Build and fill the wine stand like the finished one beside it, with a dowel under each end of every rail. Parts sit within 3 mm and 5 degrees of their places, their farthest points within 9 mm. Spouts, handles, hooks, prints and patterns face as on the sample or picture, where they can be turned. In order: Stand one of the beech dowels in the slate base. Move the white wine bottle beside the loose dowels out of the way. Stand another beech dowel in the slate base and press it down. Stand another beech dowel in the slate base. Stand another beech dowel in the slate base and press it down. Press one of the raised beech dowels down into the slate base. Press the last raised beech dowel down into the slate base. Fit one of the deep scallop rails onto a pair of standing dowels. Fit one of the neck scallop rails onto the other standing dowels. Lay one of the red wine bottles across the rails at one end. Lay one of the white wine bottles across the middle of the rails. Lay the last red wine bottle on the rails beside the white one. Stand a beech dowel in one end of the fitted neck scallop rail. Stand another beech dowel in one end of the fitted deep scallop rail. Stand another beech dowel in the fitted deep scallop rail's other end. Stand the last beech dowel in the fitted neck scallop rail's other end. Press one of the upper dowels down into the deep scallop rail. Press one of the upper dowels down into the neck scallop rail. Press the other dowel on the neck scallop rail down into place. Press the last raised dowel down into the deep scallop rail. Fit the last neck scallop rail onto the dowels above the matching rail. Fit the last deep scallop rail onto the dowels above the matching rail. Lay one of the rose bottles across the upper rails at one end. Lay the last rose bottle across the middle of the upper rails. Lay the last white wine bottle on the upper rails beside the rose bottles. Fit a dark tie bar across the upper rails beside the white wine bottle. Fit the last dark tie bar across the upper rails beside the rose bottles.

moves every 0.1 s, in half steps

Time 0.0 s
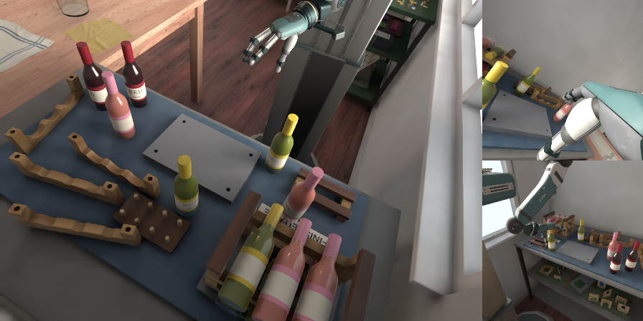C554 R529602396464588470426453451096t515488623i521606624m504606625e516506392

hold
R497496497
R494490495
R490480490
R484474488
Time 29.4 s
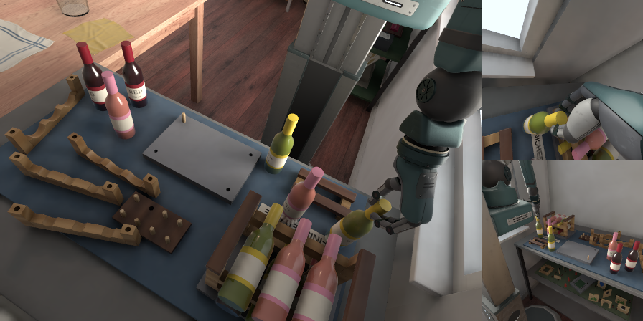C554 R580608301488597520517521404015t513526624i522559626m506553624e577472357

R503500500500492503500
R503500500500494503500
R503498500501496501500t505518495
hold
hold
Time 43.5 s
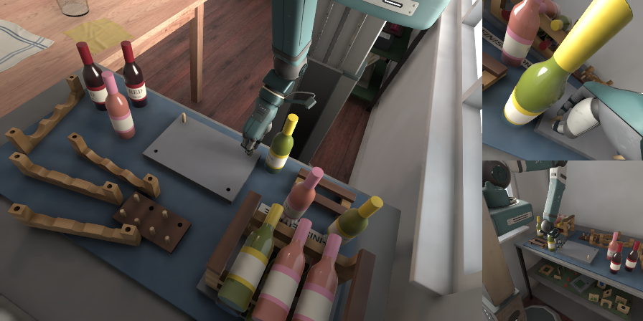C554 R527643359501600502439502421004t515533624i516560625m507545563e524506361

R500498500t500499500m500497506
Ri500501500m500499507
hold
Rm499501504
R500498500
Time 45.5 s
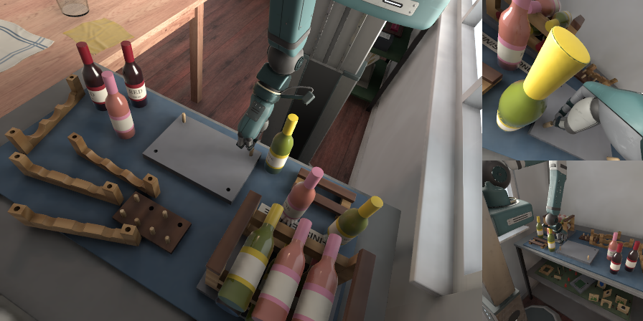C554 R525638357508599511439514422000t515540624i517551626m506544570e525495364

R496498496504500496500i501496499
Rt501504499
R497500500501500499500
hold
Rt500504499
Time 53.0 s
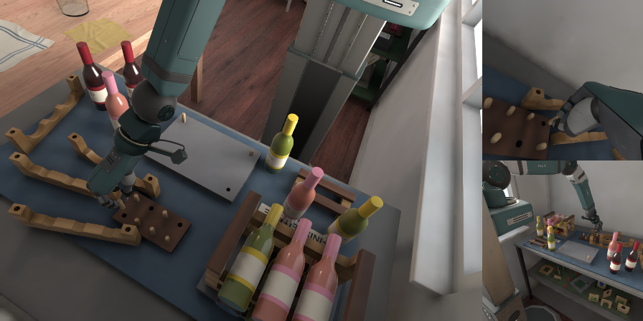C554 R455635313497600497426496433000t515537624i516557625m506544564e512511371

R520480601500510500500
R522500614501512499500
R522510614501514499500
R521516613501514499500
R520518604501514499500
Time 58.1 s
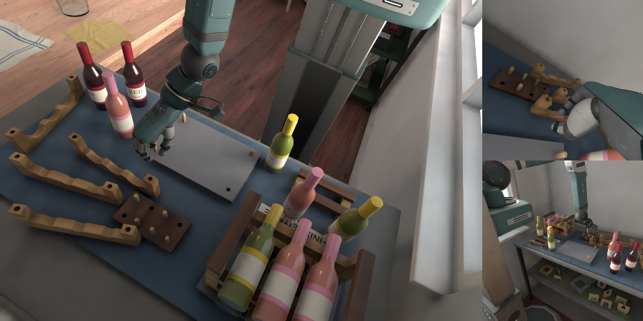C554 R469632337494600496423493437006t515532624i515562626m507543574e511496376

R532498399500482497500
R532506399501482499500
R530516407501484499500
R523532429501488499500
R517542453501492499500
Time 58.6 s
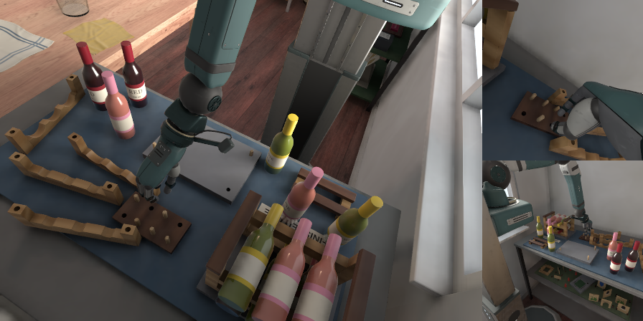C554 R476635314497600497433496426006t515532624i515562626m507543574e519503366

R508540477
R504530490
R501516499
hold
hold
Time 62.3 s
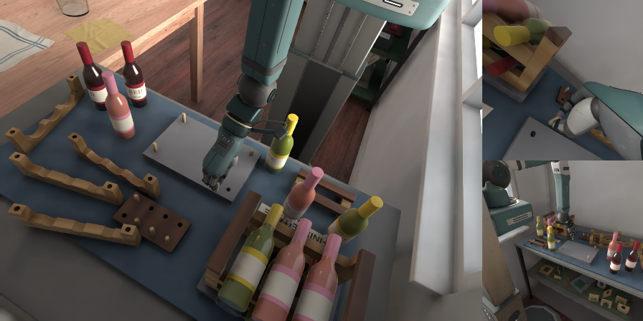C554 R507637328497600497441496419000t515536624i517556625m507545564e527498361

R543506521500494500500
R524508512
hold
hold
hold
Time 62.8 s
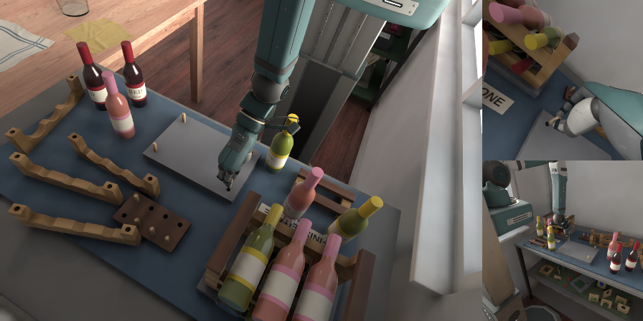C554 R513638331497600497443496418000t515536624i517556625m507545564e528499360

R499506499503500497500
R497510497505502494500
R497514497505502494500
R497512497504500496500
R499512499t503510497i501491497m500500499
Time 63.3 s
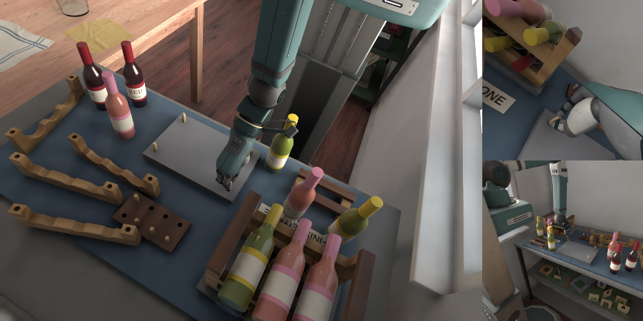C554 R512641331500600500443500418000t515536624i517556625m507545564e528500360

R500510500
R500506500500500500500
hold
hold
R501504501
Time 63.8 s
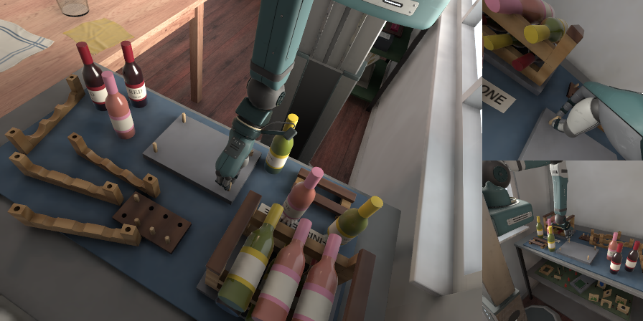C554 R512642330501600500443501418000t516536624i516556625m507545563e528501360

R501506501
R501508501
Rt501507498i501493498
Rt500502499i500498499
Rt500499500i500501500
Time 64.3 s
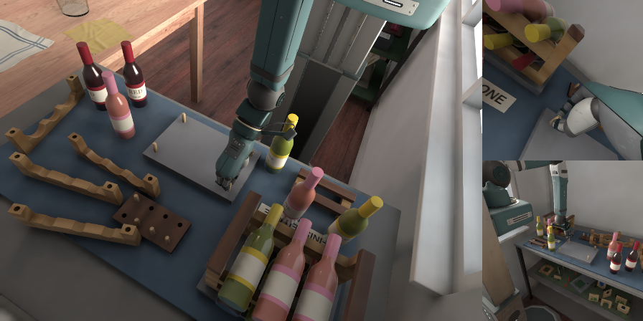C554 R512642330501600500443501418000t516536624i516556625m507545563e528502360

Rt500497500i500503500
hold
Rt500498500
Rt501500500
Rt500501500
R500498500
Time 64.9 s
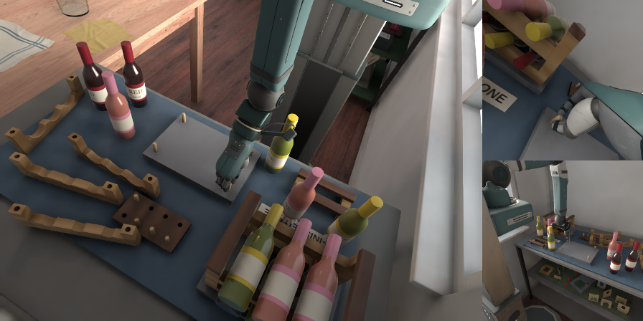C554 R512643330501600500443501418003t516534624i516559625m507545563e528502359

hold
R500498500
Rt500499500i500502500m500499505
hold
R500498500
R500488500i499501500m500500502
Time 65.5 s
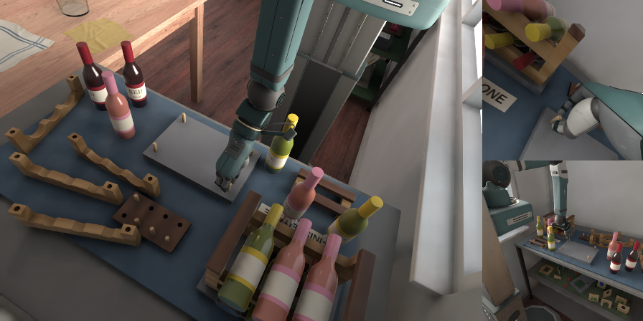C554 R512643330501600500443501418004t515533624i516561625m507544567e528502360

R500476500m500500502
R500472500
R499476499501500499500t500503501i501495500m499500506
R497486497504500498500
R496494496506500497500t500504500i501495500
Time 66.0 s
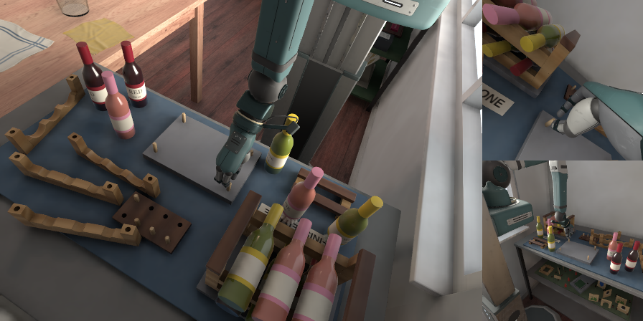C554 R512637330501600502443502418001t516535625i516558626m506543573e529496361

R496500496506500497500t499506500i500495500
R496500496506500497500i500495500
R496500496506500497500t500505500i501495500
R496500496504500496500t500502499i500497499
R497500497504500496500t501507498i501493498m500500499
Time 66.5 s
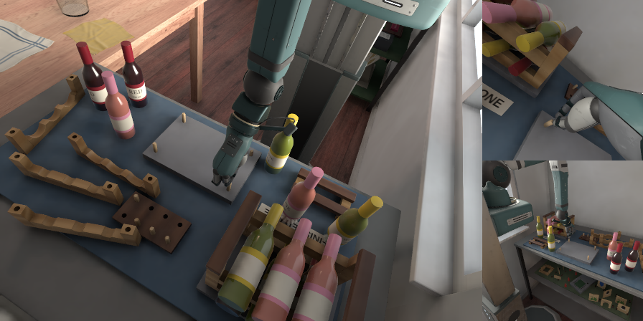C554 R511637329504600506443508418000t515540625i517553626m506544574e529495361

R497498497506500497500t501511496i502489496m500500497
R497498494506500497500t501505499i501495499
R497500494506500497500m500500497
R496500496506500497500m500500497
R497500497506500497500m500500497
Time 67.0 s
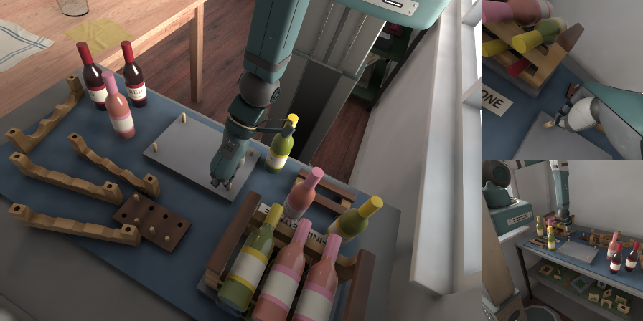C554 R511637329507599511443513419000t515541625i517552626m506544570e529494361

R497500497t500504498
R497500497503500497500
hold
R499500499501500499500
hold
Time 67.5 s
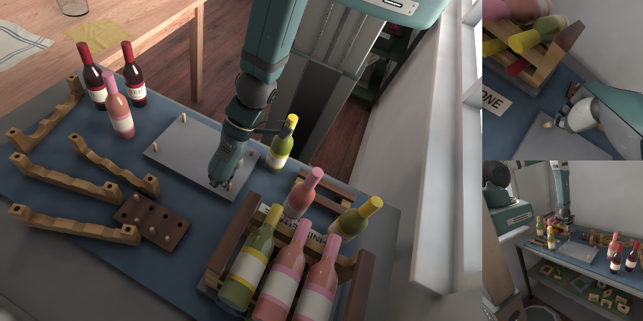C554 R510637328509599513443516419000t515541624i517552626m506544568e529494361

hold
R500506500i501496499
R500512500
R500516500
R500518500t500504499
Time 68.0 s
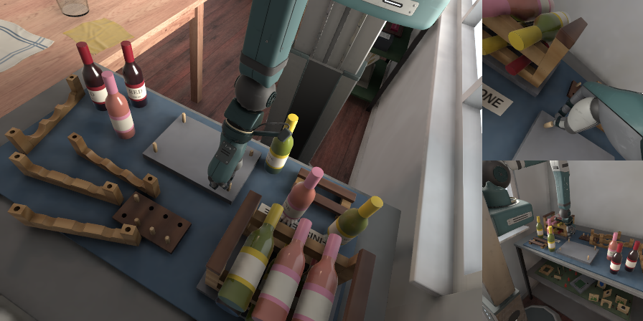C554 R510639328509599513444516419000t515541624i517552626m506544568e528496361

R501522501i500497499
R502528504t501507497i501493497
R502530504t501508497i501491497m501501498
R502530504i501492497m501500497
R502524504t501507498i501496498m500500497
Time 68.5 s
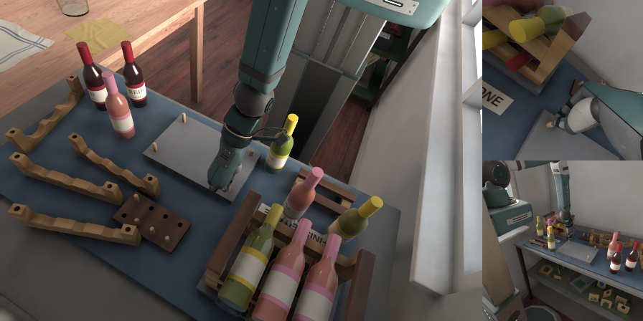C554 R510642328509599513443516419000t514540624i518550625m507544567e528500360

R502520504t501507497i501496498m500500498
Rt501506498i501497499
Rt501507497i501497498
Rt501508497i501496498
R502516504i501496498m500501499
R502506504m500501498
R502496504t501507497i500497498
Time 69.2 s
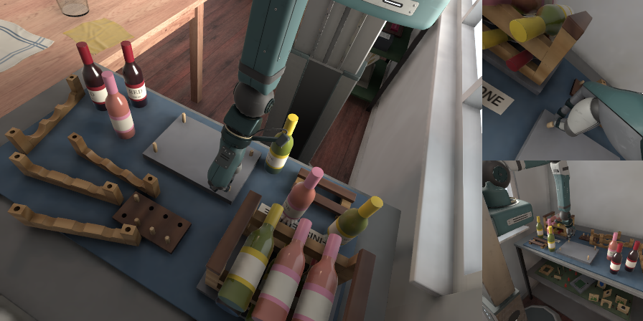C554 R510643328510599514444517419000t514540623i520549625m507545563e528500360

R502486504i500497498
R500480503t500502499i499503500
Rt500502499m500499502
R500494500t500502499i500504501m500499503
Rm500499504
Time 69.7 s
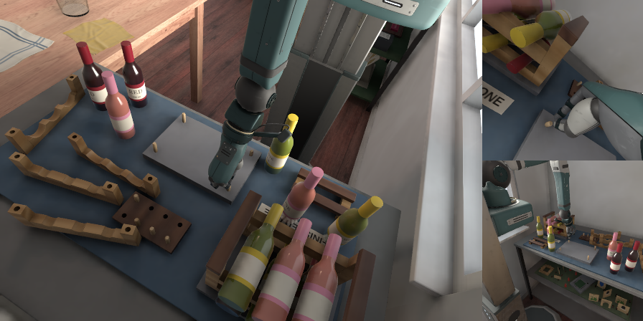C554 R510640328509599513444516419000t514538623i519549625m507544565e528497361

Ri500503500
Rt501503499i500505501
Rt513509497i498522504m500499508
Rt535520490i499553500m498508537
Rt544534477i504577484m497550557
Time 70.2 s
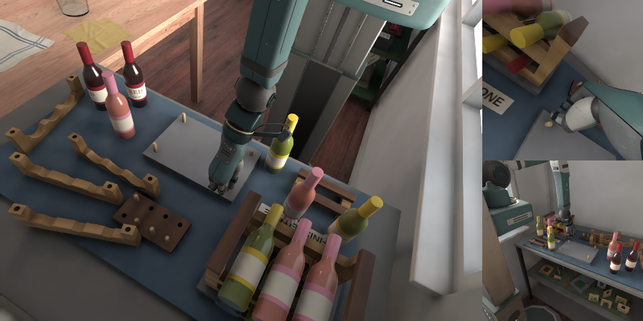C554 R510640328509599513444516419000t537550618i518583629m506544590e528497361

Rt535543464i509574468m498604530
Rt510546459i509545472m500597503
Rt496533470i505520482
Rt494518483i502505495m501517488
Rt496507494i501503496m500509491
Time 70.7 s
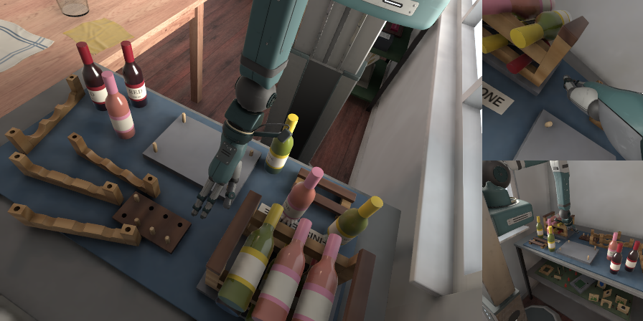C554 R510640328509599513444516419029t557601574i527643598m505648608e528497361

R497502503t498503499
R491504513497504503500t497502500i500502497
R481506526492508506500t498501501i500502498
R470510546488512510500t498500502i500502497
R460514564485518513500t499501501i500501498
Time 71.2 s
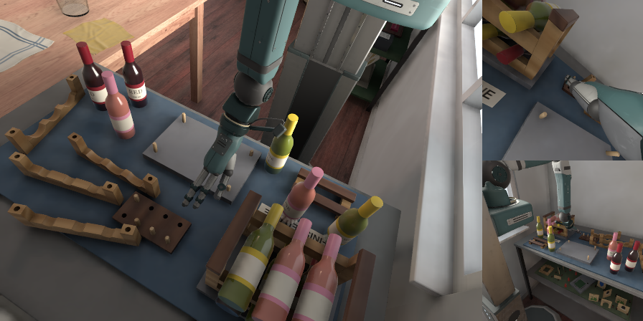C554 R506641335505600507438508422030t554604575i527644597m504654602e525498363

R447518580481522518500i500501498
R439520588478526521500t502500500i499500500
R437522594478528523500
R438524595480528525500i500499501
R437524597481528526500t501500500
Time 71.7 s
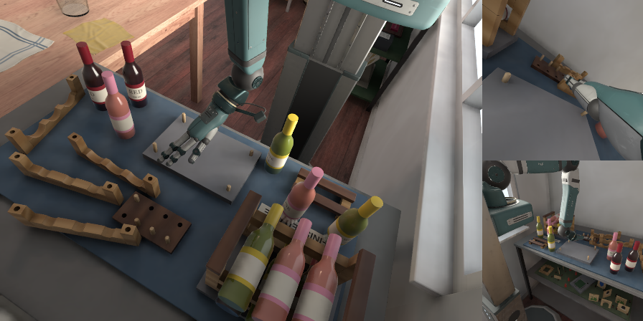C554 R490646356486598489423482439030t556604575i526643597m504654602e510510374

R435524595481528526500t501500500
R437524594482528527500t499500500
R442524588485526527500t498501500
R449522575488522524500t499500500
R460520561492518520500
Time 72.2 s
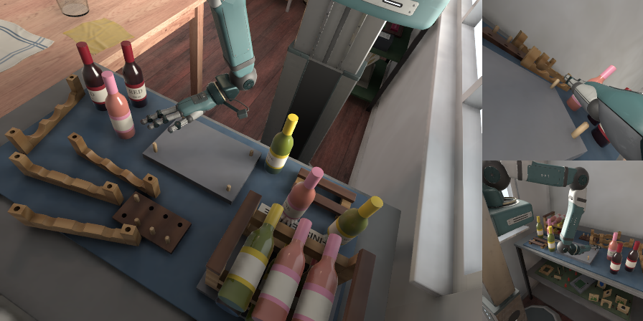C554 R475652377462590482418457462029t555604575i527643597m504654602e499529391

R477524536495510511500
R491528516497504506500t501500500
R497528506
R499524501500500503500
R499524501
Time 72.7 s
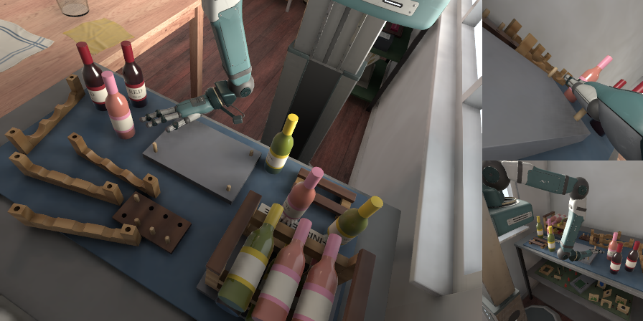C554 R473658380457588482419453465030t556604575i527643597m504654602e499538395

R500524500500500500500t501500500
R500526500
R501530501
R501534501
R503534500t498501500
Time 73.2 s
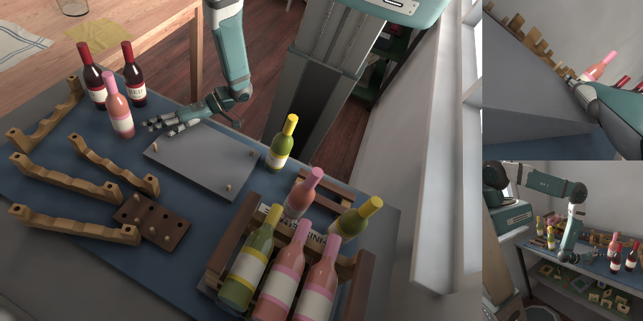C554 R472663381457588482419453465030t557603574i527643597m504654602e500543396

hold
hold
Rt501500500
hold
R501518499
R503506497t499500500
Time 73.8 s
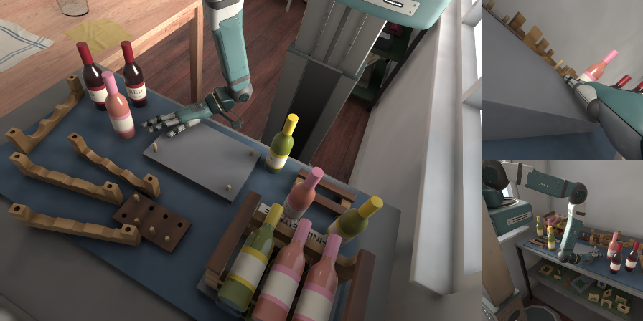C554 R472663381457589483419454465030t557603574i527643597m504654602e500543396

R501488496t498501500
R500460492
R494438480497498503500t500501500
R479448450497492503500t500500499
R462470418499486501500t501500500
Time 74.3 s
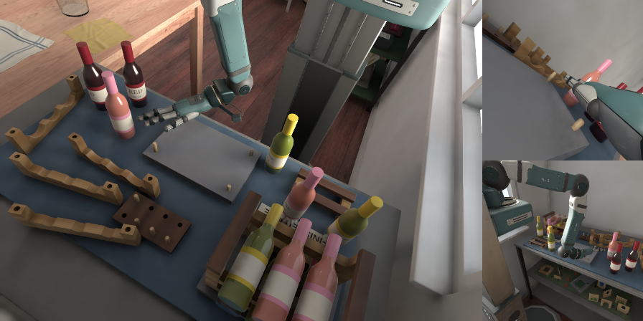C554 R471654377457588481420453464030t557604574i527643597m504654602e499535393

R453488401499484501500
R454494402499484501500
R460498414499488501500
R469502430499490501500
R482514455t498501500
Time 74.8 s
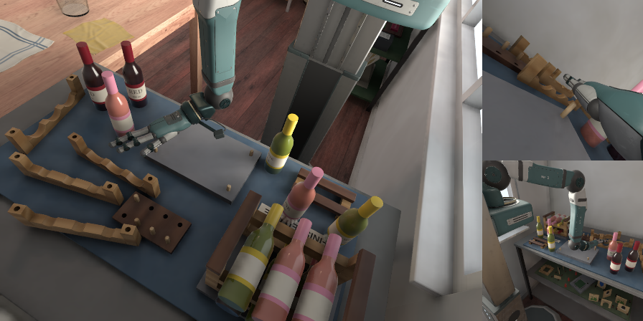C554 R460653354459588475425452455030t557604574i527643597m504654602e503532384

R492522479
R498526493
R501526499500500500500t500500501
R503524500t501499500
R501524499
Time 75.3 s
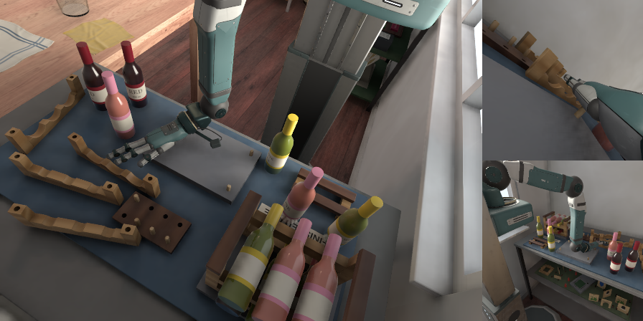C554 R459659351459588474426452454030t556604575i527643597m504654602e504538384

R500526500
R503532503t498501500
R501536501t499501500
R503534500500500500500t498501500
R503524500t501500500
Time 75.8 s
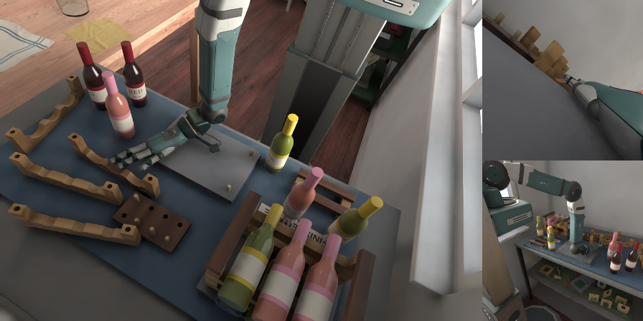C554 R459663351459587474426451454029t555604574i527643597m504654602e505543385

Rt501500500
Rt501500500
hold
R503518500t501500500
R503508500
R501490501
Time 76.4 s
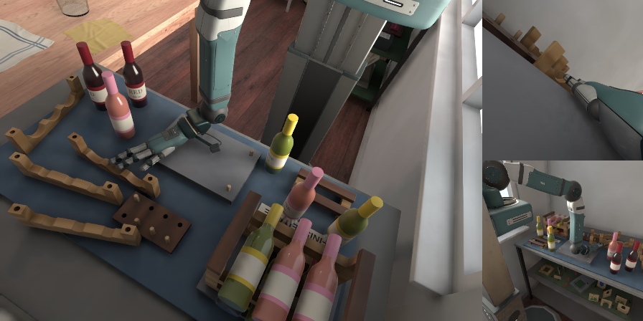C554 R459663351460588475425452454030t557603574i527643597m504654602e505543384

R500464500t497501500
R499438501t496501500
R499416501
R499408501t498501500
R500414500t498501500
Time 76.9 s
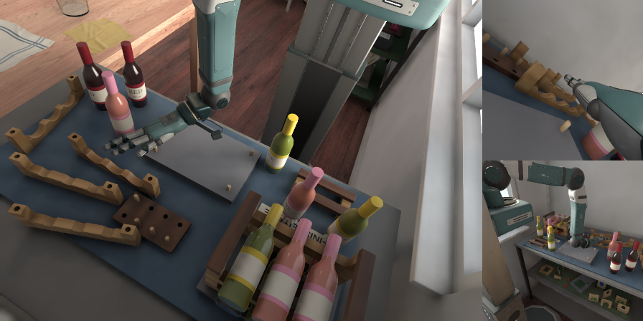C554 R459647351459587474426451454029t554604574i527643597m504654602e503527383

R500428500
R500448500t501500500
R500468500t502499500
R500486500
Rt501500500
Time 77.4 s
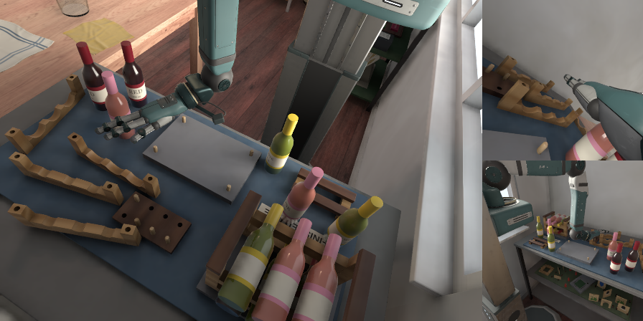C554 R459635351459587474426451454030t556604574i527643597m504654602e503515383

hold
Rt499500500
Rt501499500
Rt512491505i499495506m500497503
Rt524466521i499485515m501486512
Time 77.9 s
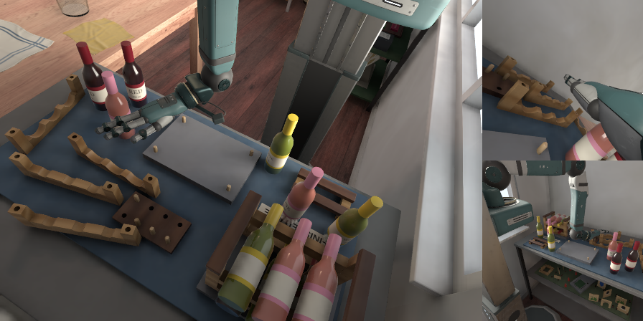C554 R459635351459587474426451454030t558602575i527642598m504653602e503515383

Rt513436539i497469524m502472519
Rt478414546i498469521m502463519
Rt440413530i498479512m501469512
Rt448446514i499489505m500481505
Rt466471500m500491502
